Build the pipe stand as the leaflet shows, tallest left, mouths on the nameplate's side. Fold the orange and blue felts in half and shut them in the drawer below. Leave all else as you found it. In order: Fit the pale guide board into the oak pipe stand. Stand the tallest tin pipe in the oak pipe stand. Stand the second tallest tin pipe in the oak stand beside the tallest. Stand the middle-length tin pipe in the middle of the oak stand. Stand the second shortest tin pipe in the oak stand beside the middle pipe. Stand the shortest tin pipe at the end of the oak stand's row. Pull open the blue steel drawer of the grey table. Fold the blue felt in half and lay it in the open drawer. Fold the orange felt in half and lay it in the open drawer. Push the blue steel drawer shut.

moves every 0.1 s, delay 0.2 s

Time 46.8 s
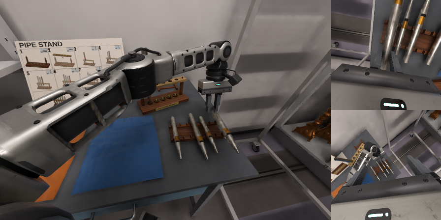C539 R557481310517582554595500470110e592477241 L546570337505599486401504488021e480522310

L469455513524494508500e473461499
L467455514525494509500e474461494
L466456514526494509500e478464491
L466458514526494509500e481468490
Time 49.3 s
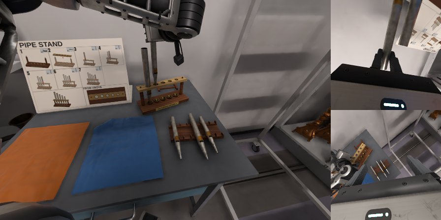C539 R557481310517582554595500470110e592476241 L489520370456527586411500454021e446489304

L500531499e505510507
L500527500e505508506
L500523500
L500518500
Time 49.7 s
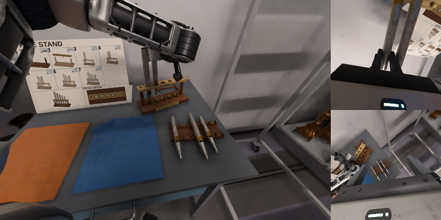C539 R557481310517582554595500470110e592477241 L489535370456527586411500454021e448494307

L500513500500500500510
L500507499500500500505
hold
L500500500
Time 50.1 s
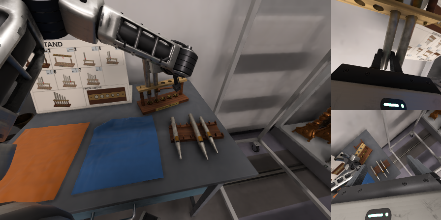C539 R557481310517582554595500470110e593477241 L489541370456527586411500454026e449497309

hold
hold
hold
hold
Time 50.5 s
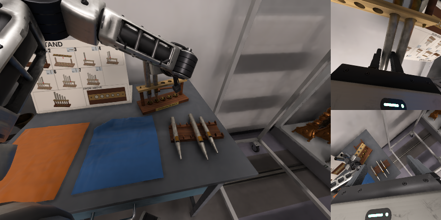C539 R557481310517582554595500470110e593477241 L489541370456527586411500454026e449497309

hold
L504496491
L510493481499501500504
L517493471497501499500
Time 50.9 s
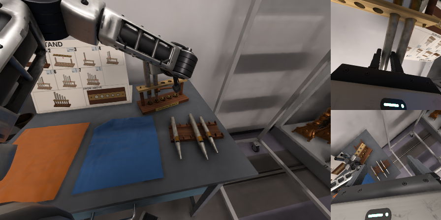C539 R557481310517582554595500470110e593477241 L489541370456527586411500454026e449496308

L521496467493501498500
L522507473484501496500
L522518482475502495500
L521524488471503493500
